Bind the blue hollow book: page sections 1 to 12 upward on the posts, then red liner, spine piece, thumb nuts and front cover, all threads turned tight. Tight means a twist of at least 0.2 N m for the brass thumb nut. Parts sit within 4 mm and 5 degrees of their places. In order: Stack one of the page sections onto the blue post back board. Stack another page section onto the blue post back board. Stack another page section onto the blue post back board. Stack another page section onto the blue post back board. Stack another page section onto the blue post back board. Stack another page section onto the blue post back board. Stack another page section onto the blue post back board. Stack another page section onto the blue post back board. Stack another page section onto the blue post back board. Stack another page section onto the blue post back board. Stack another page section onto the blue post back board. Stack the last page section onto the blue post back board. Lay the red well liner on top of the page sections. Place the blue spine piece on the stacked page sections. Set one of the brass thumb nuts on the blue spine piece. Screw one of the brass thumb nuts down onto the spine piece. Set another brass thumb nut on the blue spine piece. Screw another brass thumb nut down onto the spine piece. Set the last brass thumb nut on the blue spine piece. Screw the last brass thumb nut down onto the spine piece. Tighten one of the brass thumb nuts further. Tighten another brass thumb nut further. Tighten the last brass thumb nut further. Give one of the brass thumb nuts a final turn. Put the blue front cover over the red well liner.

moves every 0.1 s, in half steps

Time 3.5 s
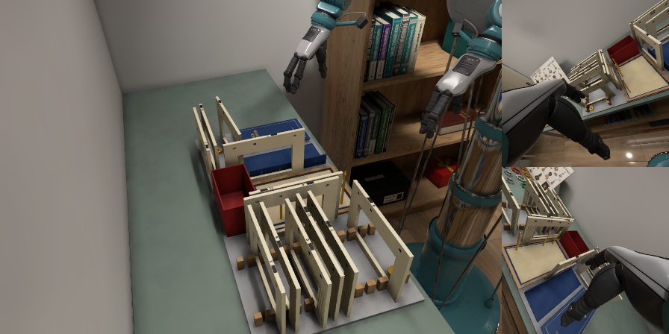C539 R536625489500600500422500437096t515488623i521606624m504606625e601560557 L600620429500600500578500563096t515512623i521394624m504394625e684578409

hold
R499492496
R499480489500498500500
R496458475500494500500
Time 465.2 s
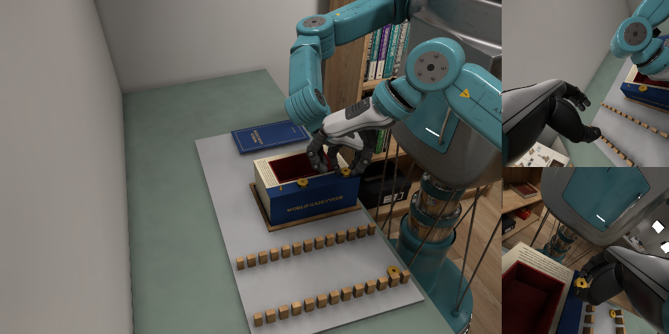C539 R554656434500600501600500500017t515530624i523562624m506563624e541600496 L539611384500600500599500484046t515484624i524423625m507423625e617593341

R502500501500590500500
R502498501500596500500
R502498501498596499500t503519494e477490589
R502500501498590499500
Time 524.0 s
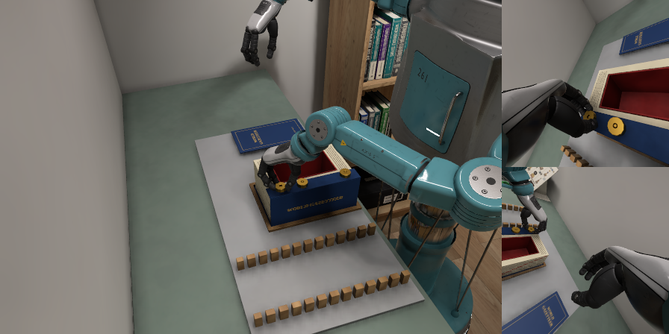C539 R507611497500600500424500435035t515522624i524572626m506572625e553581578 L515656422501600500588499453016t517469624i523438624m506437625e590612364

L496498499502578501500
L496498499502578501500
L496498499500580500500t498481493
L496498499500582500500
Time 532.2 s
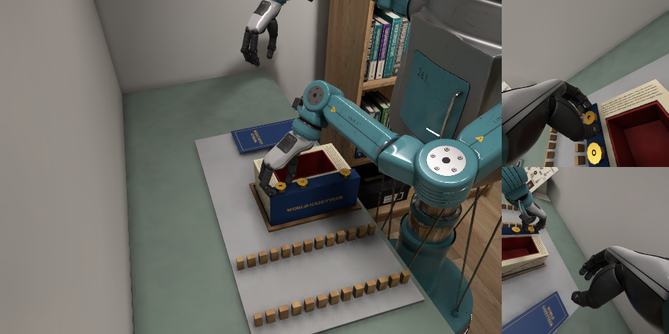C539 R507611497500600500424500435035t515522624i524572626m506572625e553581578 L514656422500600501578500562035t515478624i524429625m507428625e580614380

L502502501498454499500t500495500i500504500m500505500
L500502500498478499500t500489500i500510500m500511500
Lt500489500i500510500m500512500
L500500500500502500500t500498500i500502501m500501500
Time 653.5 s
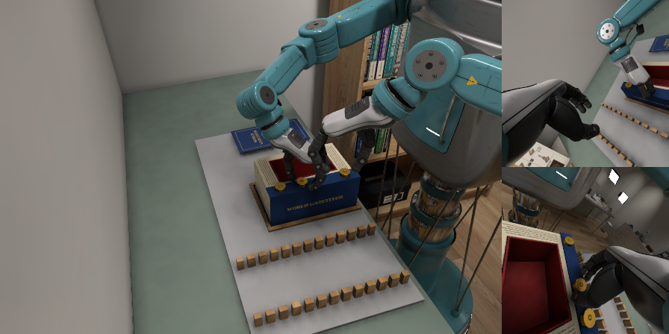C539 R528657426501600500588499453035t515521624i524572625m506572625e543601493 L539611384500600500599500484035t516478624i524428626m507428625e623574340

R498500499502476501500t500510500i500490500m500490500
Rt500512500i500489500m500488500
Rt501505500i500496500m500497500
R500502500499502502500t502514495i499496498m500497497
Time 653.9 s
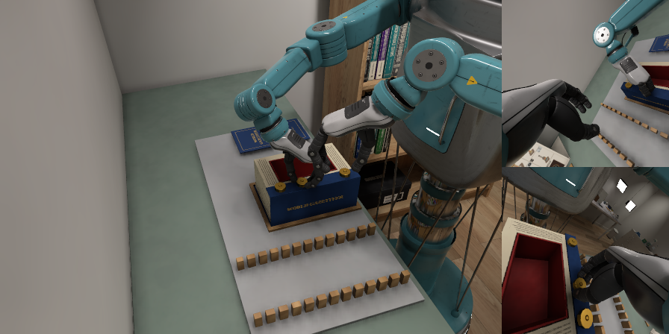C539 R528657426500600500591500459020t515528625i524563625m507564625e546600487 L539611384500600500599500484035t516478624i524428626m507428625e623574340

R500502500499504502500t503526489i498491496m499491495
R502500501500504500500t504532485i497487494m499487493
Rt504529487
Rt504531487i498484495m500485494
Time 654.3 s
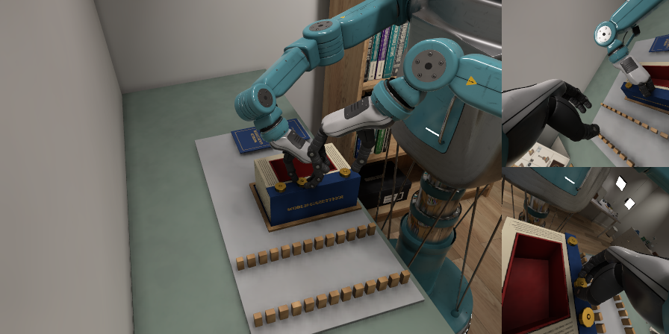C539 R527657427500600500590500457016t514532623i523563624m506563624e545600489 L539611384500600500599500484035t516478624i524428626m507428625e623574340

hold
hold
R501500498500530500500e472500550
R501500498500558500500
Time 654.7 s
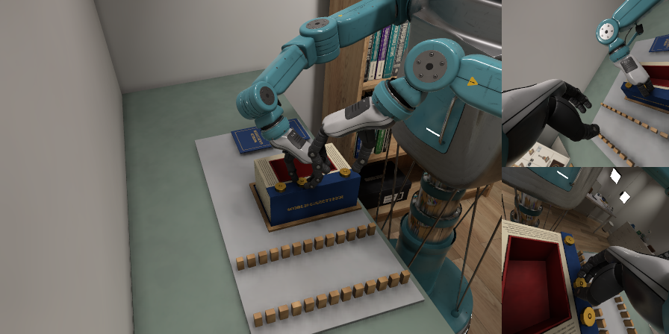C539 R527657426500600501583501445016t514531624i525561625m507563624e543600493 L539611384500600500599500484035t516478624i524428626m507428625e623574340

R502498501498552499500t505532486i496486495
R502498499498526499500
hold
hold
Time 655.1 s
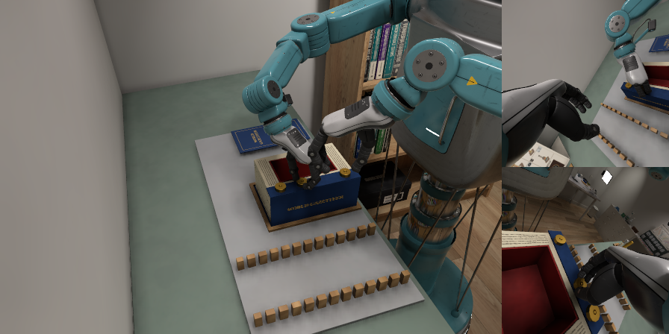C539 R528657426500600500572500431016t513531624i524561625m507563624e539601503 L539611384500600500599500484035t516478624i524428626m507428625e623574340

R501500498500504500500
R501500498500526500500
R501500498500546500500
R500500500500536500500
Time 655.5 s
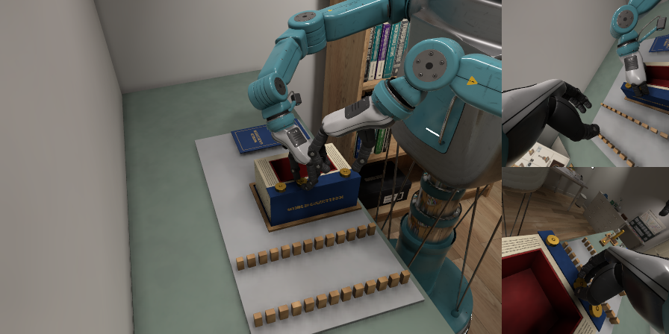C539 R528657426500600500556500417016t514531624i524562625m507563624e537601509 L539611384500600500599500484035t516478624i524428626m507428625e623574340

hold
R501500498500502500500
hold
R501500498500504500500t507532486i497485494e499492502
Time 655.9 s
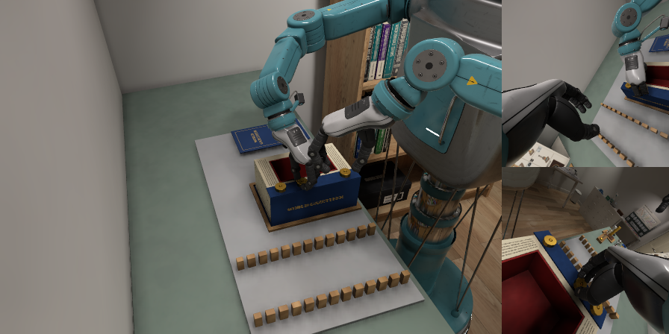C539 R528657426500600500553500415016t514531624i524561625m507563624e536601511 L539611384500600500599500484035t516478624i524428626m507428625e623574340

R501500498500526500500e494484521
R501500498500548500500
R500498500500538500500
hold
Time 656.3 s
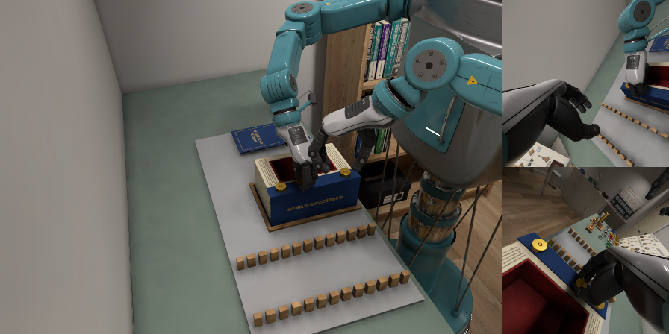C539 R528657426500600500532500405016t513531624i523561625m507563624e535598516 L539611384500600500599500484035t516478624i524428626m507428625e623574340

hold
hold
R498500499500528500500
R498500499500550500500
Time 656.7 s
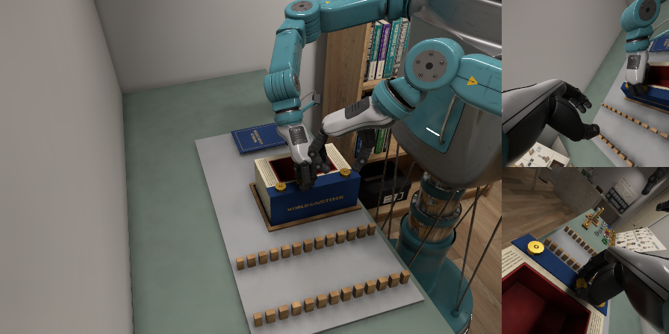C539 R528657426501600500520500402016t511531623i523561625m507563625e535597518 L539611384500600500599500484035t516478624i524428626m507428625e623574340

R498498499500538500500t510533486i498486494m498485493
R498498499500516500500
Rt513532486i498485494
hold
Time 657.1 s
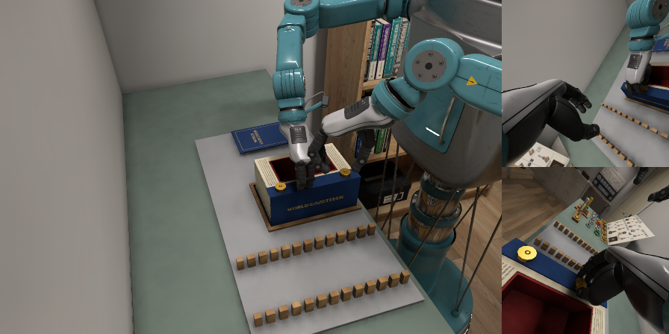C539 R528657426500600499508499400015t511532623i525562624m506562624e534594520 L539611384500600500599500484035t516478624i524428626m507428625e623574340

R501498498500504500500
R501500498502528501500
R501498498500548500500e498458501
R502498499500538500500t514532486i496485494
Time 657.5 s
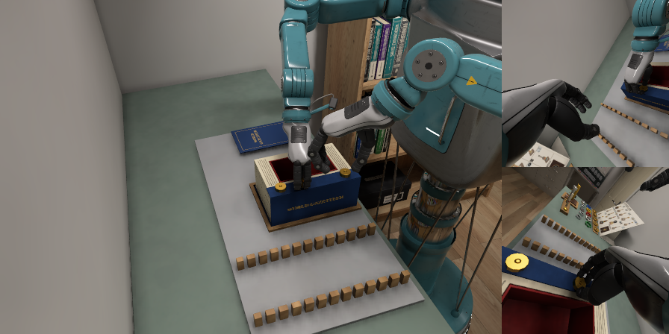C539 R527657426500600499487500401014t510533623i525561624m506561624e534590520 L539611384500600500599500484035t516478624i524428626m507428625e623574340

hold
R504498499500504500500
hold
Rt516531486i496484494
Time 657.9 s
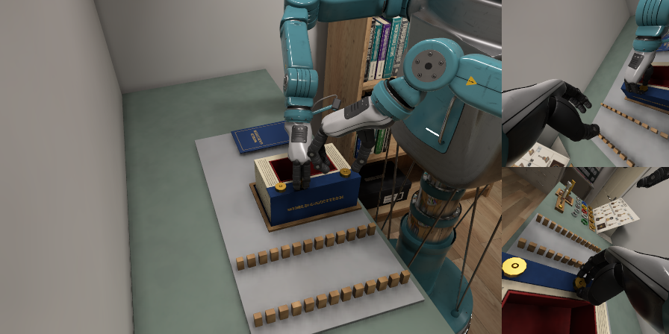C539 R527657426500600499484499401014t510533623i525562624m506561624e534588520 L539611384500600500599500484035t516478624i524428626m507428625e623574340

R502498499502506501500
R504500499502528501500t517531485
R504500499501548498500t517531485i496482493m500489495
R504500499500538500500
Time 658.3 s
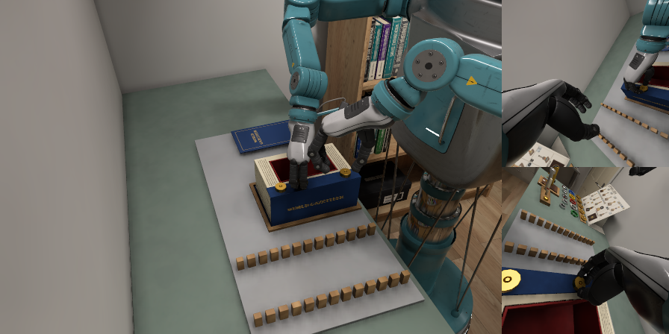C539 R527657426500600500467500406012t509533623i525562625m506559623e534587519 L539611384500600500599500484035t516478624i524428626m507428625e623574340

hold
Ri497480492m500495497
Ri497479491m500502501
R512500493501500498500t512521492i497483494
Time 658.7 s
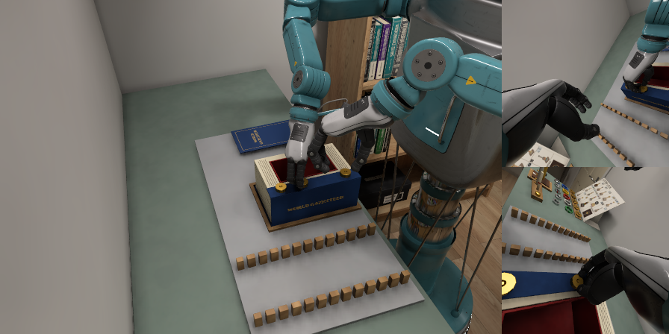C539 R526656427499600499460499408002t513541620i524563625m506552620e534587519 L539611384500600500599500484035t516478624i524428626m507428625e623574340

Rt504506498i499494498m500500501
R512506495501494498500t499494502i500501500m500498499
R511506497501480498500t500494502i501502501m500499499
R511506497501464498500t500493501i500503500m500501499
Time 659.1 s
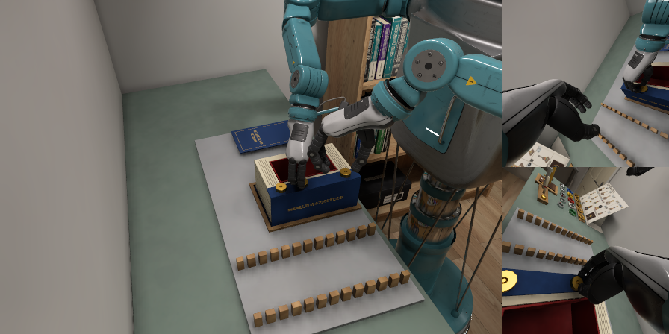C539 R526656427500600500469500405004t512540621i524565626m505552621e534587519 L539611384500600500599500484035t516478624i524428626m507428625e623574340

R511508499501454498500t500492502i500503500m500502499
R511506499501450498500t500487503i500506500m500508501
R511506499501448498500t502479504i500507500m501517504
R511506499501446498500t503476504i500504500m502522505
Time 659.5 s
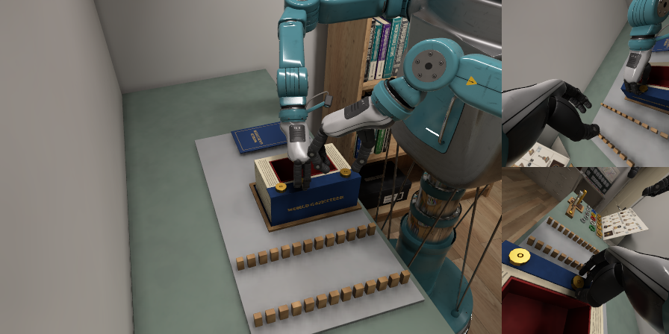C539 R527656426500600500504500400026t513526623i524572626m505562622e534589519 L539611384500600500599500484035t516478624i524428626m507428625e623574340

R509506499500442500500t504485502i500501500m502523505
R500502500500440500500t502498501m501509502
R500502500498444499500t500504500m500499501
R502500501498452499500t500508500i500497500m499498500
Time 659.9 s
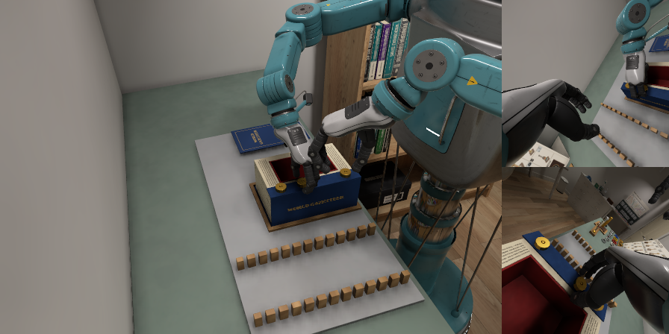C539 R528657426500600499544499410038t515520624i524572626m507575625e535598515 L539611384500600500599500484035t516478624i524428626m507428625e623574340

R500500500500470500500t500511500i500491500m499493500e506504473
R500500500502488501500t500512500i500487500m500489500
Rt500511500i500499500m500488500
R499502502500502500500t500501500m500489500
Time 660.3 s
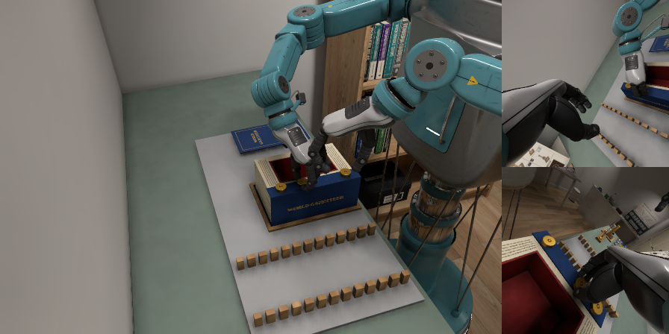C539 R528656426500600500552500415020t515530625i524565626m507565626e536598511 L539611384500600500599500484035t516478624i524428626m507428625e623574340

R500502500500504500500t501511496i499493497m500498498
Rt503524490i498484495m499492495
Rt504535484i497479493m499488492
R498500499500502500500t503528489i498486496m499490495
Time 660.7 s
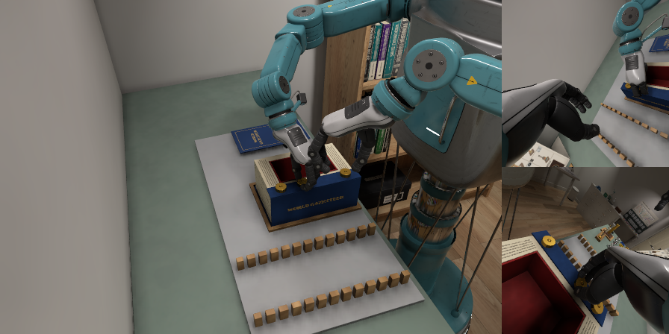C539 R528657426500600500551500414016t515532624i523562625m506564624e536598512 L539611384500600500599500484035t516478624i524428626m507428625e623574340

Rt503528488i498484495m500489495
Rt504531486i498482494m500487495
R501500498500506500500t504532485i497482493m500487494
R500500500500534500500
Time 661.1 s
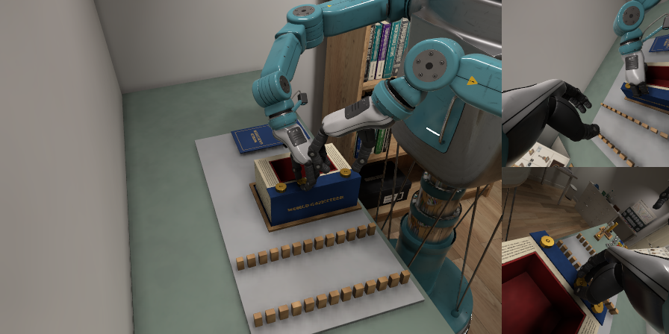C539 R528657426501600500546500411015t515532624i525561625m506564624e536598512 L539611384500600500599500484035t516478624i524428626m507428625e623574340

R500500500500560500500
R498500499500548500500
R499500498
hold
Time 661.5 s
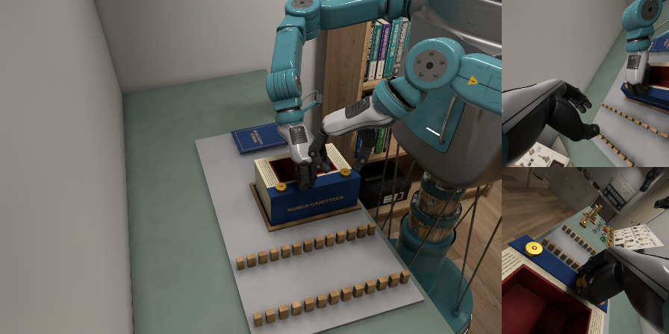C539 R528657426501600500521500402015t513532624i525561625m506564624e535595518 L539611384500600500599500484035t516478624i524428626m507428625e623574340

hold
R498500499499528502500e496470507
R499500498499550502500t507532485
R498500499500538500500
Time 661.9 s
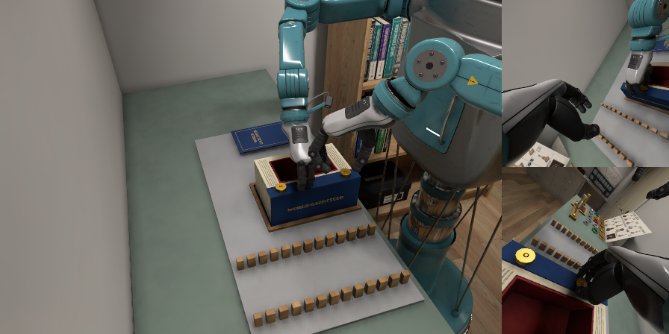C539 R528657426500600500500500400015t513532624i525561625m506564624e534589519 L539611384500600500599500484035t516478624i524428626m507428625e623574340

hold
hold
hold
R498500499502528501500t508532485i495482493e501488498
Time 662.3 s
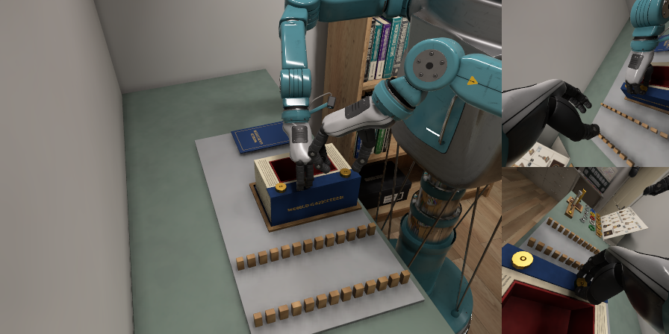C539 R528657426501600500494500400015t514532624i525561625m506564624e534588519 L539611384500600500599500484035t516478624i524428626m507428625e623574340

R498500499502550501500e501488498
R498500499500538500500
R496500499500516500500
hold
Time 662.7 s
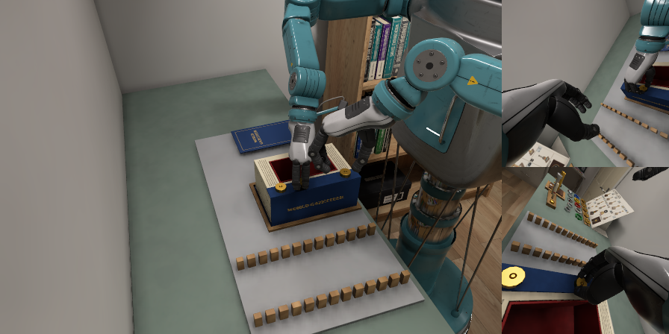C539 R528657426501600500473500404016t515532624i523562625m506564624e534587519 L539611384500600500599500484035t516478624i524428626m507428625e623574340

hold
R498500499500528500500
R498500501500550500500
R496500499499540502500
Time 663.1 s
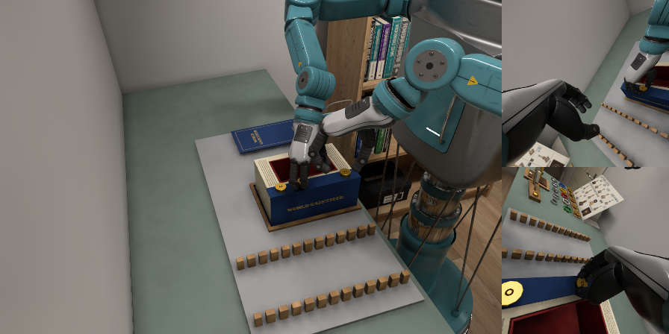C539 R528657426501600499453500412015t512533623i523561625m506565624e534587518 L539611384500600500599500484035t516478624i524428626m507428625e623574340

hold
Rt512532485
hold
R493500502502506501500
R493500502502528501500
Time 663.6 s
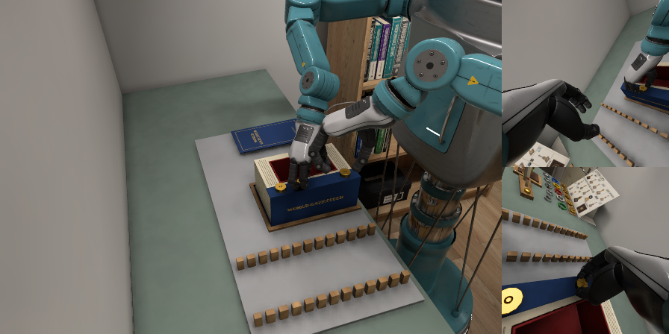C539 R528657426500600499450499413015t511532623i523560625m506565624e534588518 L539611384500600500599500484035t516478624i524428626m507428625e623574340

R494500500500548500500
R493500502500540500500t514533485
hold
hold
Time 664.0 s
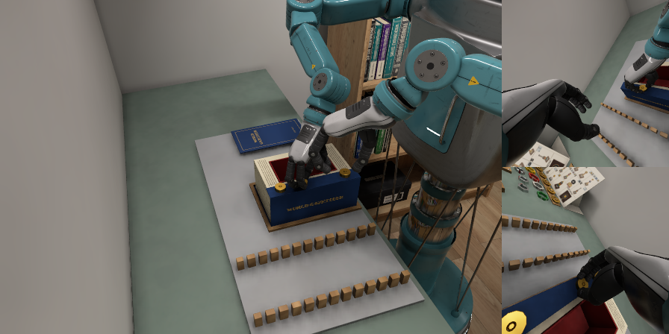C539 R529657426500600499432499427014t508533623i524559625m507565624e535589515 L539611384500600500599500484035t516478624i524428626m507428625e623574340

Rt518533484m499485494
Rt515525490i498487495m499488496
Rt505509498i499496499m500496499
R493500504502504501500t500499500i500501500m500501500
R493500502i499501500
Rt500498500i499502500m500502500
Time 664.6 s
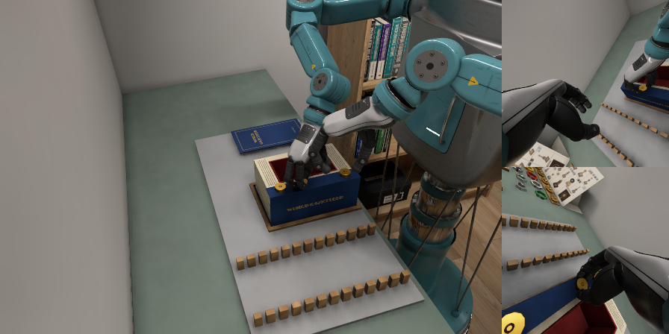C539 R528657426500600499431499428019t508530623i525562625m507567625e535589515 L539611384500600500599500484035t516478624i524428626m507428625e623574340

Rt501498500i499502500m500502500
Rt501494500i499506500m500506500
Rt504491500i500510499m500507500
Rt505493500i499510499m500505500
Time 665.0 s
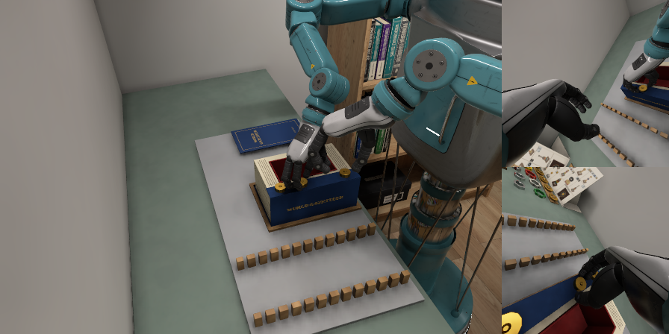C539 R528657426500600500430500428033t510523624i524569625m507573625e535589515 L539611384500600500599500484035t516478624i524428626m507428625e623574340

Rt505497501i500505500m500501501
Ri500501501m500498501
hold
R500498500t501500500i500499500
R500488500
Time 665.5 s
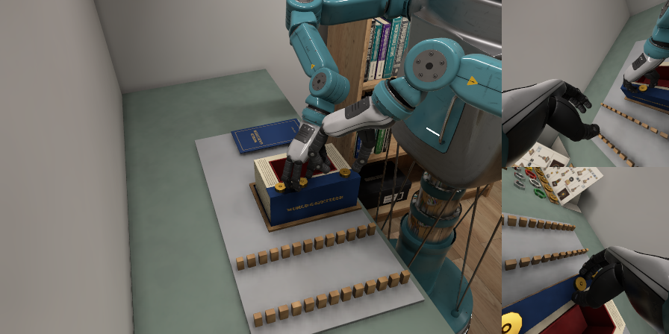C539 R528657426500600500430500428036t514522624i524572626m507572626e535589515 L539611384500600500599500484035t516478624i524428626m507428625e623574340

R500478500t501500500e499480502
R500476500
R502482501
R500488500
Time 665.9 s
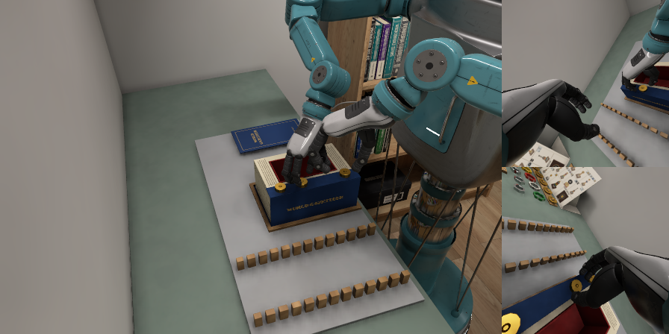C539 R528652426500600500431500428035t515522624i524572625m507572626e534586515 L539611384500600500599500484035t516478624i524428626m507428625e623574340

hold
hold
hold
Rt500498500i500503500
Rt500485502i500518500m500510500
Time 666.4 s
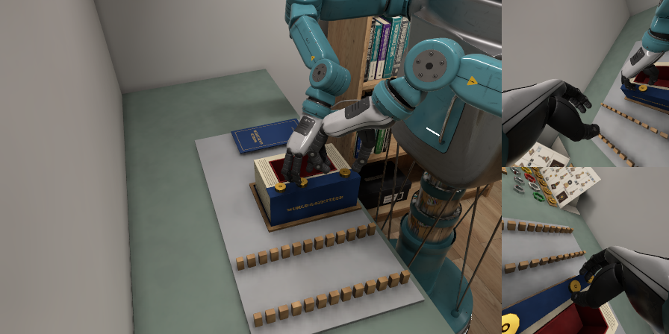C539 R528652426500600500430500428037t515521624i524574625m507572626e534585515 L539611384500600500599500484035t516478624i524428626m507428625e623574340

Rt500464497i499535495m499526498
Rt500451486i498549484m498543491
Rt500459482i497536485m498545484
Rt498476485i498524486
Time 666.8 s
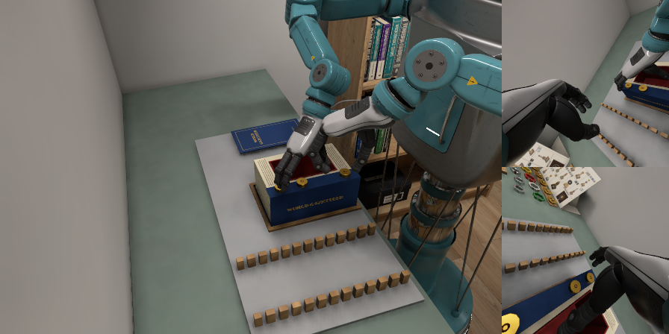C539 R528652426500600500430500428096t515470612i522623612m505619615e534585515 L539611384500600500599500484035t516478624i524428626m507428625e623574340

Rt500490492m499516490
Rt500496496m499507496
Rm499504498
R500496506500498500500m500502499
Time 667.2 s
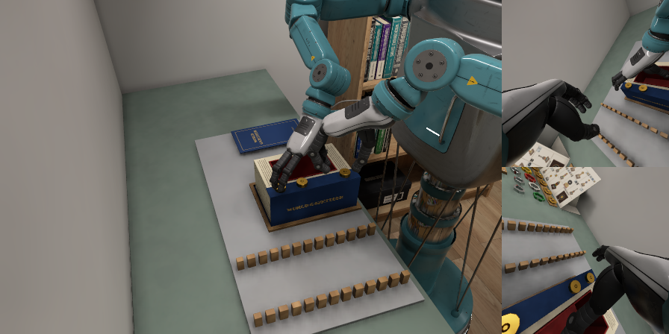C539 R528652426500600500431500428096t515464607i521630607m504630609e534585515 L539611384500600500599500484035t516478624i524428626m507428625e623574340

R497486518500494500500
R492480539500486500500t500505505i500495505m500494505
R486486565500478500500m500494505
R482492587500470500500i500495504m500494504e499484598
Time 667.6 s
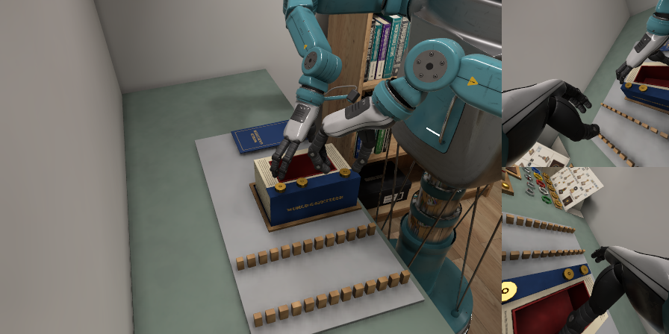C539 R526648437500600500440500420096t515468611i521626611m504625613e534583525 L539611384500600500599500484035t516478624i524428626m507428625e623574340

R480498599500466500500t500503502i500498501m500499500e507482613
R479498602500464500500t500502500i500497502m500499500e516486612
R479500602500464500500t500499499i500498501m500499501e524490608
R479500602500464500500t501500500m500500501e530488599
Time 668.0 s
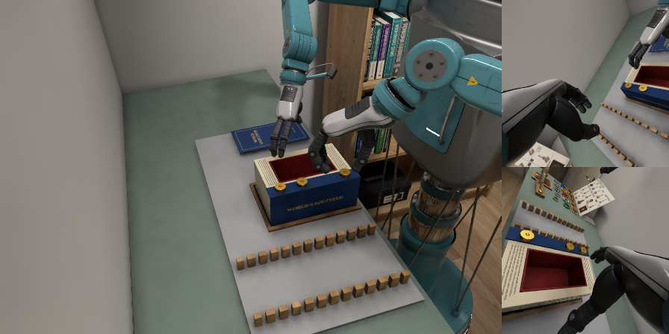C539 R522648458499600499463499407096t515469611i521623613m504624613e537580548 L539611384500600500599500484035t516478624i524428626m507428625e623574340

R479502602501464498500t500505504i500496502m500498501
R477500602501464498500t500500501i500501500m500500501
R479502602501464498500t500501501i500500501m500499501
R479500602500464500500t500505503i500496502m500497502
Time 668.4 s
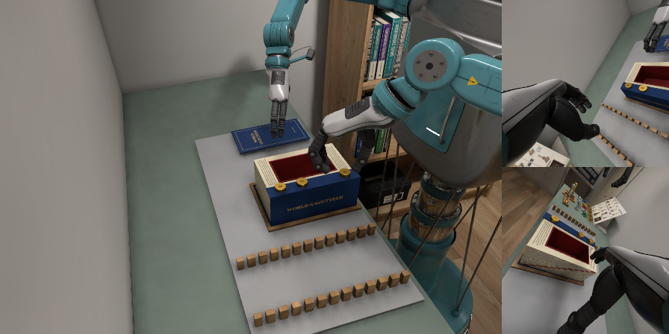C539 R517648480500600498489498401096t515471613i521622614m504623614e545582567 L539611384500600500599500484035t516478624i524428626m507428625e623574340

R479500602500464500500t500499500i500501500m500500499
R479500602501464498500t500498499i500502499m500501500
R479500602501464498500m500502499
R482508595500466500500e522508525
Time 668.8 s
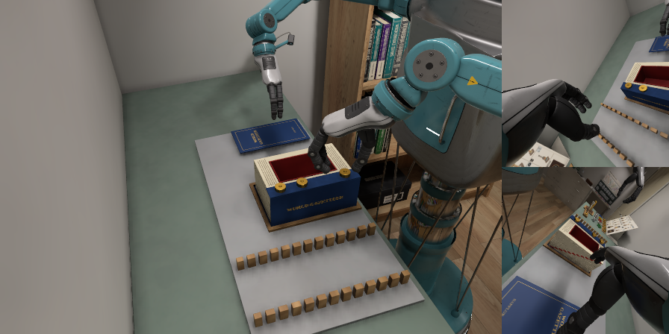C539 R513648502500600497514497401096t515471613i521623613m504624614e553587577 L539611384500600500599500484035t516478624i524428626m507428625e623574340

R484520581500470500500
R487540557502478499500
R493564531502488499500
R498582512
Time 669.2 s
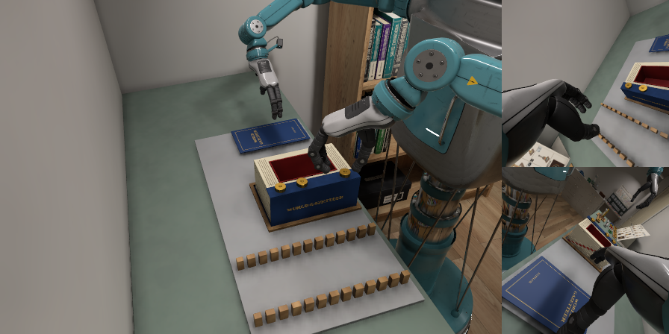C539 R511656512501600497527497404096t515470613i521623613m504624614e554590578 L539611384500600500599500484035t516478624i524428626m507428625e623575340

R499588504
R500586500e489528482
R500578500
R500558500
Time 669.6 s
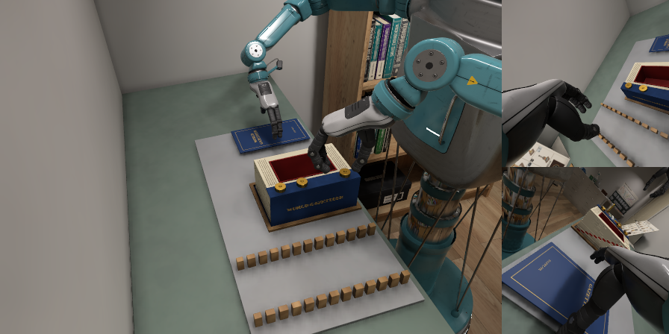C539 R511676512501600498528498404096t515470613i521623613m504624614e551597575 L539611384500600500599500484035t516478624i524428626m507428625e623574340

R500534500
R500514500
hold
hold
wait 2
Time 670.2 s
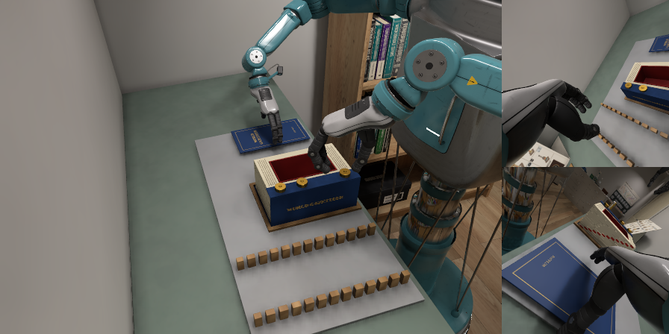C539 R511679512501600498527498404096t515470613i521623613m504624614e551599574 L539611384500600500599500484035t516478624i524428626m507428625e623574340

hold
R500508500
R498516499
R499522498
R500522500t500503501i500496502m500497502
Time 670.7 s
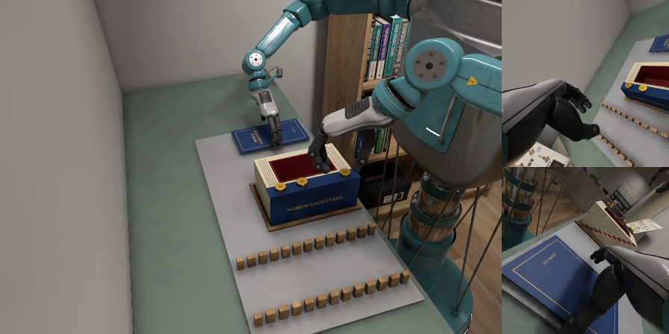C539 R511682512501600498528498404096t515470613i521623613m504624614e551601573 L539611384500600500599500484035t516478624i524428626m507428625e623574340

R502516501t500507504i500490506m500491506
R500510500t500511507i500488508m500488508
Rt500509505i500490507m500488508
Rt500505503i500499501m500495503
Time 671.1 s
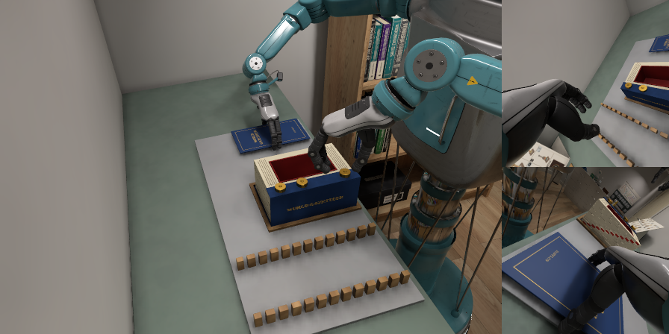C539 R511684512501600498528498404096t515477618i521615619m504615621e550602572 L539611384500600500599500484035t516478624i524428626m507428625e623574340

Rt500498499i500498500m500501499
Rt500500499i500496501m500500498
Rt500504500i500493502m500498499
Rt500505501m500496500
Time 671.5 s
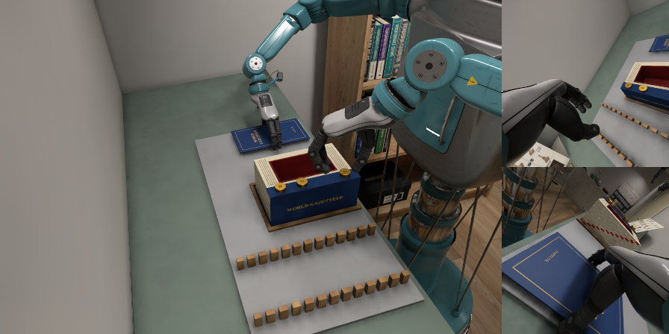C539 R511684512501600498528498404096t516477617i521613619m504614621e550602572 L539611384500600500599500484035t516478624i524428626m507428625e623574340

Rt500508503i500491504m500494503
Rm500494503
R500498500
R500492500t499506502
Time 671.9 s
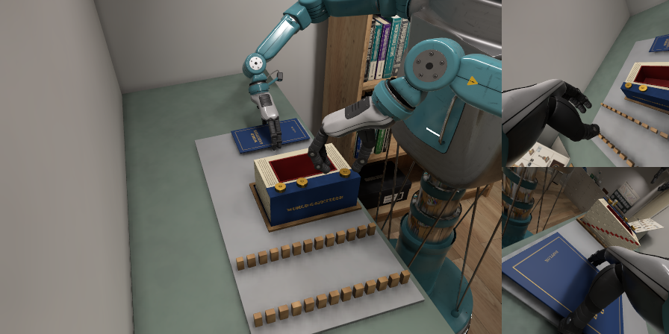C539 R511684512501600498528497404096t516479618i521613620m504613622e550602572 L539611384500600500599500484035t516478624i524428626m507428625e623574340

R500478500
R500458500
R500432500e505464516
R500414500e507456519
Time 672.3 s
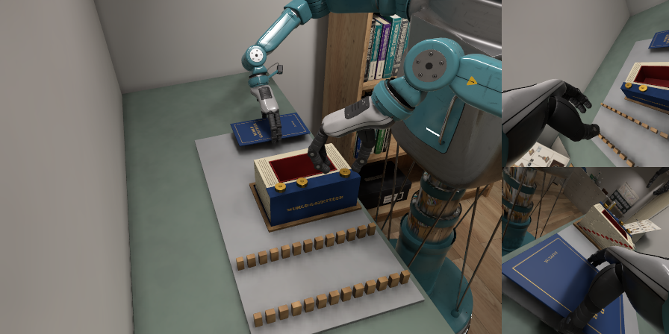C539 R511676512500600498528498404096t516479618i521613620m504613622e551598575 L539611384500600500599500484035t516478624i524428626m507428625e623574340

R498406499e511458520
R501406498e513464519
R502406494e510466514
R505414485
